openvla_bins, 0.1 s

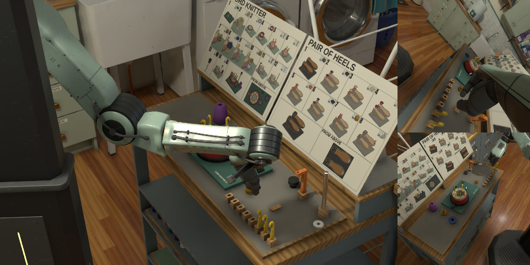R 137 139 1651, 26 73 64, -42 -51 75, 1, tips 20 41 148, 22 71 150, 8 52 89, -14 48 80. Base. Camera 1202, -5 -83 -56

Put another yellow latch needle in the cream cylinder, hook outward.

132 138 128 127 125 125 3 128 128 128 128 128 128 128 128 128 128 128 128 128 128 128
